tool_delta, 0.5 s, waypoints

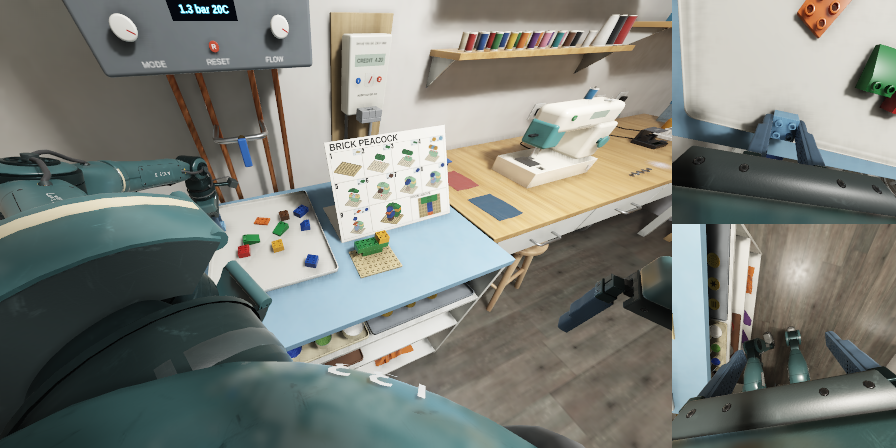R 348 289 91, 0 100 0, 73 0 -68, 110. L -381 495 540, 0 100 1, 37 0 -93, 31. Base. Head 43 42. Camera 1297, 0 67 74, 100 0 0

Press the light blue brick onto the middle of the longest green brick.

R500500500 L545566454500500500469 B500500500 E499500
